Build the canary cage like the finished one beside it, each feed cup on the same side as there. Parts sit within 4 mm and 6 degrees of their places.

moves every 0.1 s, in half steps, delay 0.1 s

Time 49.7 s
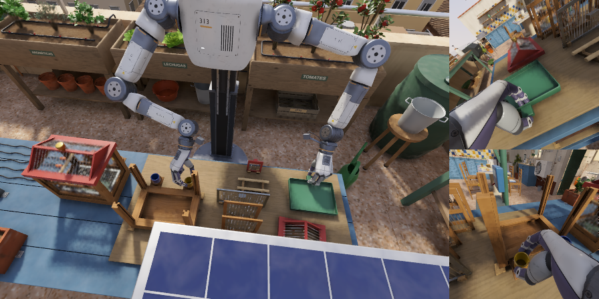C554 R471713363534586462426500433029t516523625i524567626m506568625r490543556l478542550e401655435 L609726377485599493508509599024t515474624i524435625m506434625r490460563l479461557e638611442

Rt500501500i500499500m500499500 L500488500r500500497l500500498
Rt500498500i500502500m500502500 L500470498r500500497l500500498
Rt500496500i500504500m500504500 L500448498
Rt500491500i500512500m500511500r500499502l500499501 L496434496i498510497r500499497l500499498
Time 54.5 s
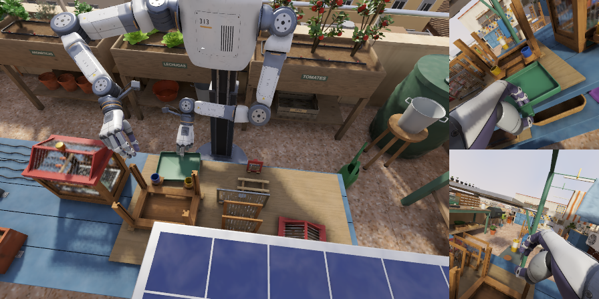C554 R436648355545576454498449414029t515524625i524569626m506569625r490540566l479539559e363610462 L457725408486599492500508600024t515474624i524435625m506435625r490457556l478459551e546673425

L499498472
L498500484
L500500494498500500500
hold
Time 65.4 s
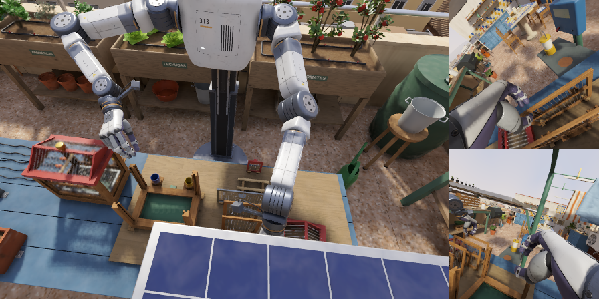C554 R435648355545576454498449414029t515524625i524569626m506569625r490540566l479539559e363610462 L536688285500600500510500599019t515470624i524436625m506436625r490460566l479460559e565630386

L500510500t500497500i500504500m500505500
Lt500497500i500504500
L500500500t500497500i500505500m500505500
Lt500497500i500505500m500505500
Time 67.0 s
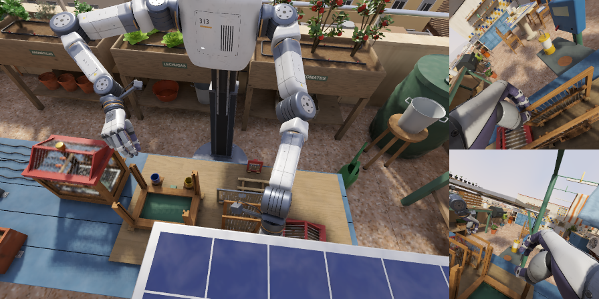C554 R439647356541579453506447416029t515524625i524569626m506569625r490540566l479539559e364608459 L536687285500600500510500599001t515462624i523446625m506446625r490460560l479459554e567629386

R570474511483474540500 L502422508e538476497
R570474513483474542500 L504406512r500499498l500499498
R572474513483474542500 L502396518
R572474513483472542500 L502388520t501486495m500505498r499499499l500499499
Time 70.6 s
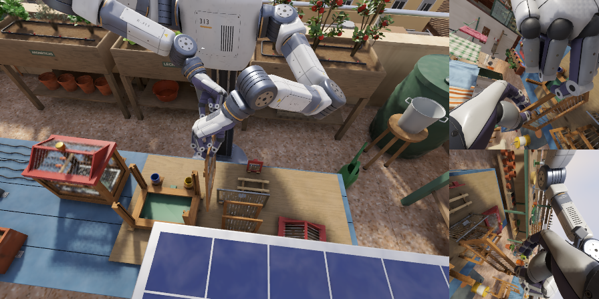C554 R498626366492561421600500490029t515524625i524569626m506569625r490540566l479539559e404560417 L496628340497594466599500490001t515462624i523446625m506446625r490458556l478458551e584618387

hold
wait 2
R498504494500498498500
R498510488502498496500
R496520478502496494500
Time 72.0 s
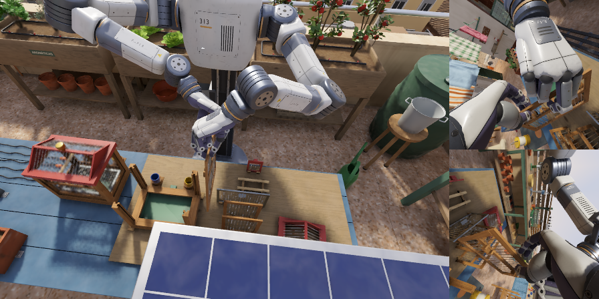C554 R498634355499563423600495494020t516529625i524563626m506564625r490540566l479539559e401571414 L496628340497594466600500490001t515462624i523446625m506446625r490458556l478458551e584618387

Rt500505500i500494500m500495500
Rt500505500i500493500m500495500
Rt500505500i500493500m500495500
Rt500505500i500493500m500495500
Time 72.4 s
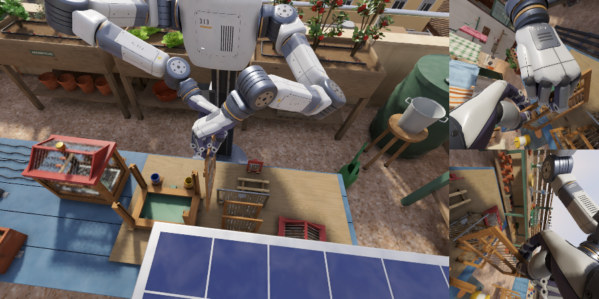C554 R498635355499563422600495495008t515535625i524556626m506558625r490540566l479539559e401571413 L496628340497594466600500490001t515462624i523446625m506446625r490458556l478458551e584618387

Rt500506500i499496499m500495500
Rt500502499
Rt501508497i498494498m500498498
Rt501514495i498491497m499495497r500500497l500500498
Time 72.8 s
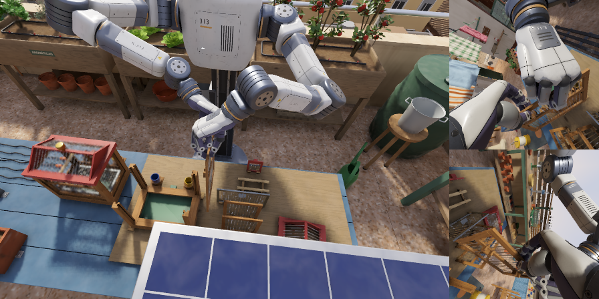C554 R498635355499563422600495495003t515536625i524553626m507554626r490540566l479539559e401571413 L496628340497594466600500490001t515462624i523446625m506446625r490458556l478458551e584618387

Rt502518493i498490496m499494496l501500497
Rr500500497
Ri497490496r500500497l501501497
Rt502517494r500500497
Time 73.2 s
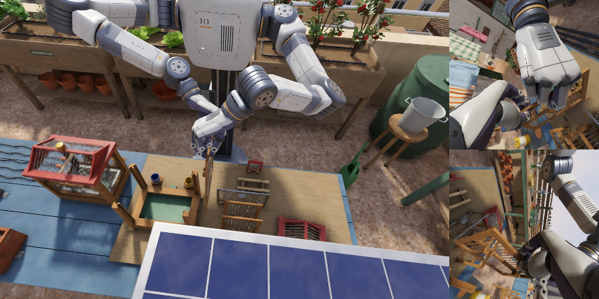C554 R498635355499563422600495494001t515537624i525552626m506554625r490540562l479539557e401571413 L496628340497594466600500490001t515462624i523446625m506446625r490458556l478458551e584618387

Rr500500497l500500498
Rr500500497l500500498
L500500500t500493498i500503499m500503499
Rr499501498l500501498 Lt499500500i500501500m500501500
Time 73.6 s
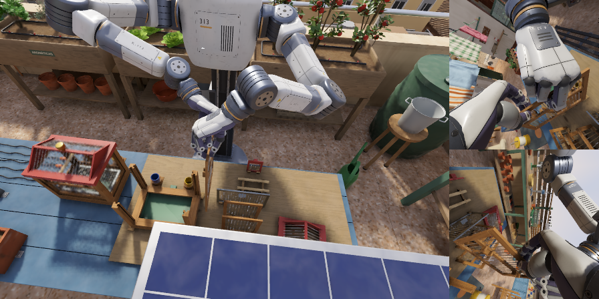C554 R498635355499563423600495494001t515537624i525552626m506554625r491540558l479540553e401571413 L496628340497594466600500490001t515462624i523446625m506446625r490458556l478458551e584618387

Lt500502500i500498500m500498500
Lt500504500i500496500m500496500
Rr500501499l500501499 Lt500510500i501488500m500487500r500501502l500501501
Lt500513500i500486500m500486500r500503503l500500503
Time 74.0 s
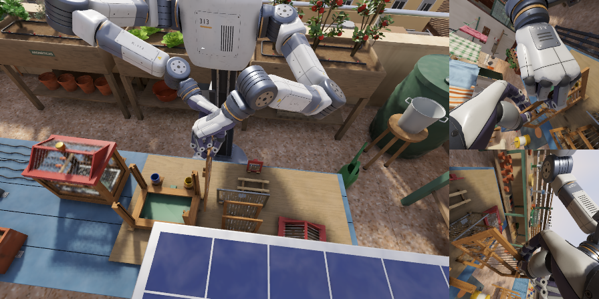C554 R498635355499563423600495494001t515537624i525552626m506554625r490541557l479541552e401571413 L496628340497594466600500490009t515466624i523442625m506443625r490458556l478458551e584618387

Lt500508500i500490500r500501506l500501504
Rm500493497r500502499 Lr500501504
Lr500500503l501502504
Lr500500502
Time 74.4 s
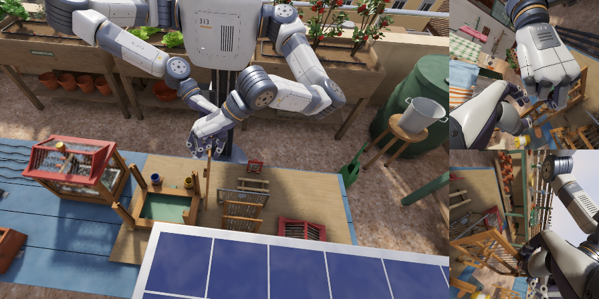C554 R498635355499563423600495494001t515537624i525552626m507555625r490543556l478542551e401571413 L496628340497594466600500490031t515476624i524430625m506430625r490460562l478459555e584618387

Lr500500502l501501503
Lr500500502
Lr500500502
Lr500500502l500500501
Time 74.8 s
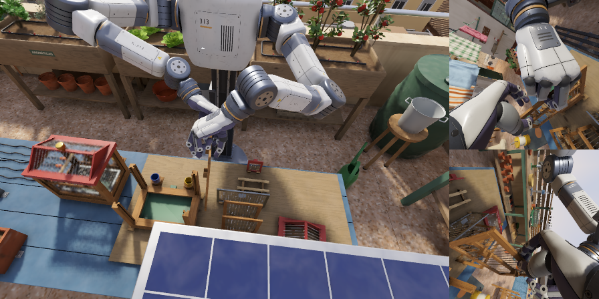C554 R498635355499563423600495495001t515537624i525552626m507555625r490543556l478542551e401571413 L496628340497594466600500490031t515476624i524430625m506430625r490460565l479461559e584618387

L500496502
L500490504
L502474510
L504450518e502470494
L514440520e512462496
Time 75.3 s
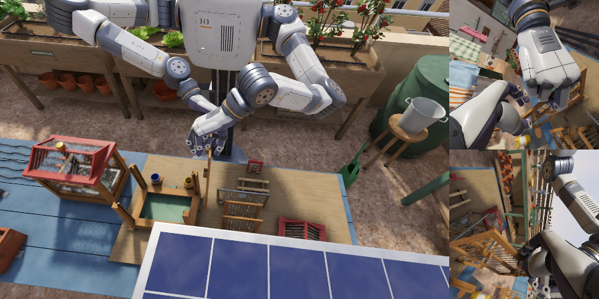C554 R498635355499563423600495495001t515537624i525552626m507555625r490543556l478542551e401571413 L496624342497594466600500490031t515476624i524430625m506430625r490460566l479461560e584616386

R498498500500502498500 L532446519e522472502
R492496498500508496500 L558470509e538492513
R486494494498514494500 L582492500498502498500e559502525
R480490490498520490500 L586522500494508492500
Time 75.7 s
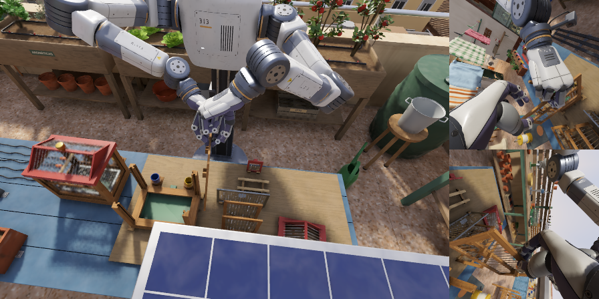C554 R496634354497563423599493491001t515537624i525552626m507555625r490543556l478542551e400573414 L504615345497594466599500490031t515476624i524430625m506430625r490460566l479461560e592612389

R474486485498528488500m498492496 L572546505490514486500
R466484483496534484500e488524502 L548572515485522476500
R460482481496538484500 L525590525477528466500
R460484481496538482500 L513598530475532461500
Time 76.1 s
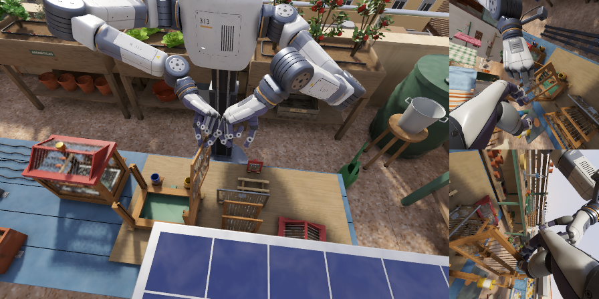C554 R490632351488563423594484472001t514537624i525552626m506555625r490543556l478542551e397577414 L518626346504590458597486479031t515476624i524430625m506430625r490460566l479461560e601616394

R460484481496538482500 L511604530473534459500
R462486481496538482500 L511604530473536461500
R460490481496540482500 L513606532473536461500
R462494481496540482500e506514492 L513604532473534461500
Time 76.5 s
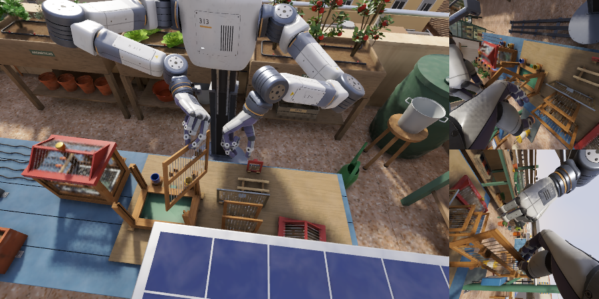C554 R482629348476564427581472448001t514537624i525552626m505555625r490543556l478542551e395582414 L520646351515578439581455463031t515476624i524430625m506430625r490460566l479461560e603622397

R460500479496538484500 L513606530473534459500
R460504479496538484500 L513604530473536459500
R460508479498540482500 L513606530473536459500
R460508479496540482500 L515606532473536461500
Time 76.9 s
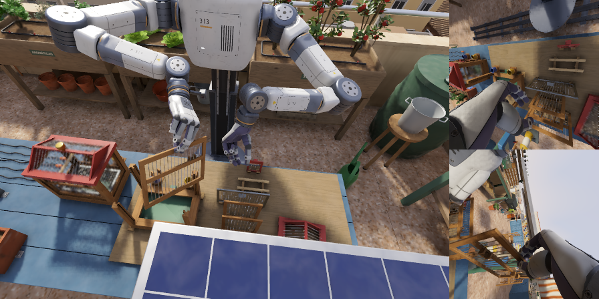C554 R473629344465566434560461430001t514537624i525552626m505555625r490543556l478542551e397586412 L523667357517559421555428457031t515476624i524430625m506430625r490460566l479461560e604628401

R462508479496538482500 L515606530473534461500
R460508479496538484500e514518488 L517606530473534461500
R460508479496540484500e514510488 L515604528473534461500
R458508479496540482500 L516600520477532466500
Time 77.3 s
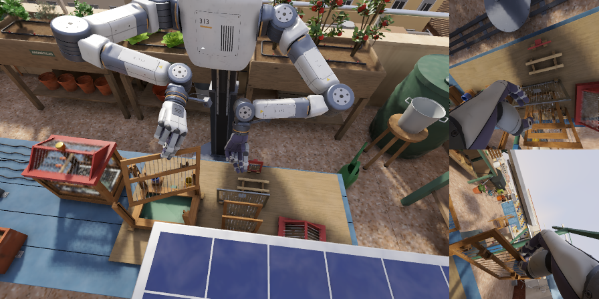C554 R465631340457570443533454418001t514537624i525552626m505555625r490543556l478542551e399590410 L526688362510539409522410464031t515476624i524430625m506430625r490460566l479461560e603637404

R460508479496538482500 L514592506481526472500
R462508479498536484500 L508578490486516482500
R466508483498532486500 L502564478494508490500
R472506487498526488500 L501546472
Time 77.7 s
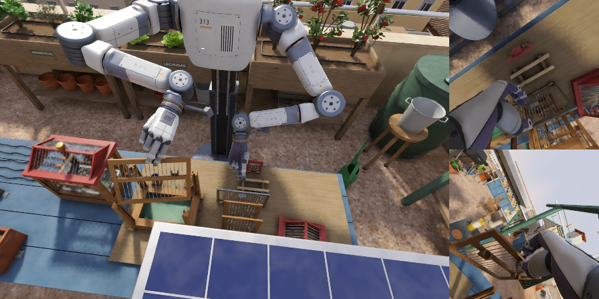C554 R457633336452575454505451413001t514537624i525552626m505555625r490543556l478542551e401594408 L528705363501526404501404474031t515476624i524430625m506430625r490460566l479461560e600643406

R482502492498518492500 L500530478
R490502496498510496500 L502518488
Rt504517494
L500500500
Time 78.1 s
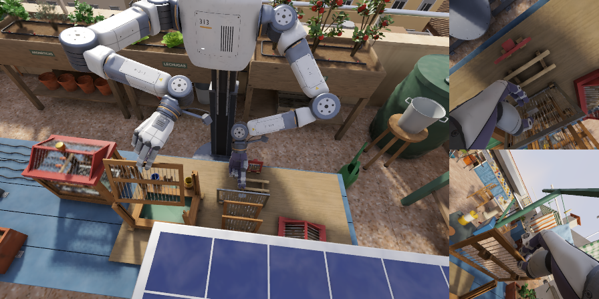C554 R453634334451577459493449414001t514537624i525552626m505555625r490543556l478542551e402596407 L528711359501527404500404473031t515476624i524430625m506430625r490460566l479461560e599644406

hold
hold
hold
R500506500496502500500
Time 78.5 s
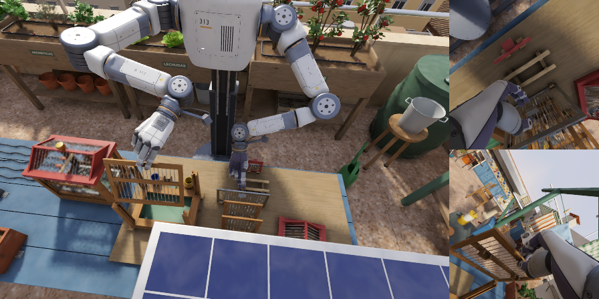C554 R453634334451577459493449414001t514537624i525552626m505555625r490543556l478542551e402596407 L528711359501527404500404473031t515476624i524430625m506430625r490460566l479461560e598644406

R502516500492506500500
R502522500490506500500e512514492
R500522500490506502500e512512492
R500516500494504502500e508506494
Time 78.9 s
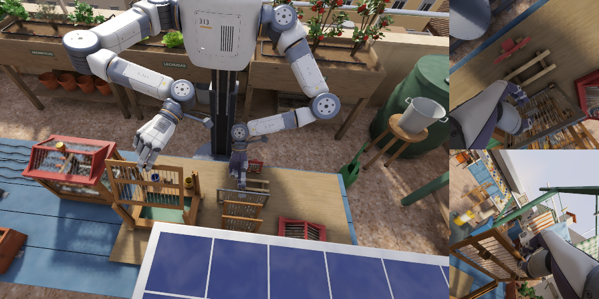C554 R453637334450575457490445417001t514537624i525552626m505555625r490543556l478542551e404598406 L528710359501527404500404473031t515476624i524430625m506430625r490460566l479461560e598643406

R502510502
R502504502
hold
R500502504500498502500
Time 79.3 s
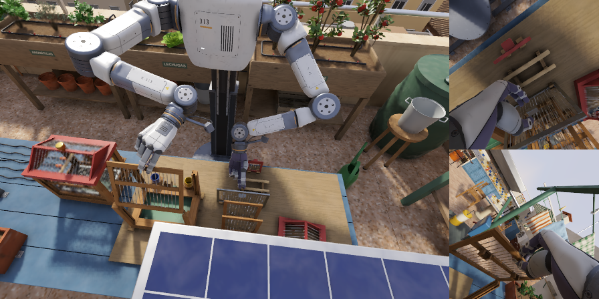C554 R454639334449574456489444418001t514537624i525552626m505555625r490543556l478542551e405599406 L528711359501527404500404473031t515476624i524430625m506430625r490460566l479461560e598644406

hold
R500500504
R502500502
hold
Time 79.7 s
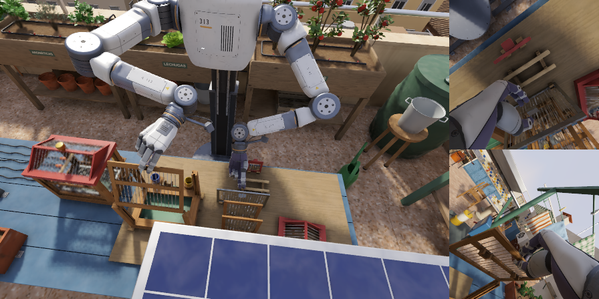C554 R454639335449573456490444418001t515537624i525552626m505555625r490543556l478542551e404599406 L528711359501527404500404473031t515476624i524430625m506430625r490460566l479461560e598644406

R502502500500500498500
Ri497490496m500491495
hold
R498500500500498498500 L500500500
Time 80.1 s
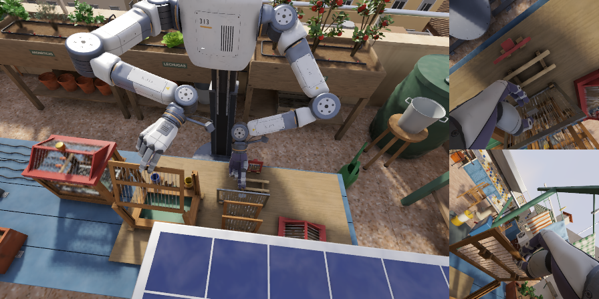C554 R454639335449574456490444418001t515537624i525552626m506554625r490543556l478542551e405599406 L528711359501527404500404473031t515476624i524430625m506430625r490460566l479461560e598644406

R496502500500500496500
hold
R498502502
R500500502498502498500
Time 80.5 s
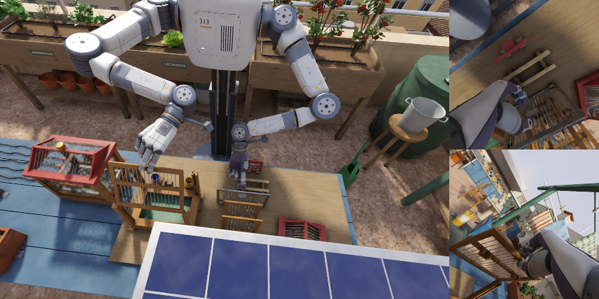C554 R453640335451575456489444418001t515537624i525552626m506554625r490543556l478542551e404600407 L528711359501527404500404473031t515476624i524430625m506430625r490460566l479461560e598644406

R502500504498504498500
R502500504500504498500
R502498502502504500500
R500496490508502498500
